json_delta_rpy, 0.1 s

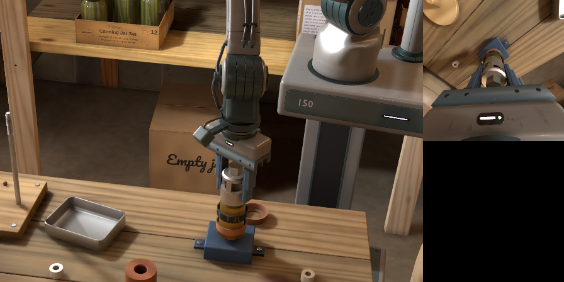R 556 -144 141, 0 0 -100, -44 -90 0, 47. Base. Camera 1580 41 879, -83 -19 -52, -25 97 5

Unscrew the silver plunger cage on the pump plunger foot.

{"arm": {"grip": 0.33}}
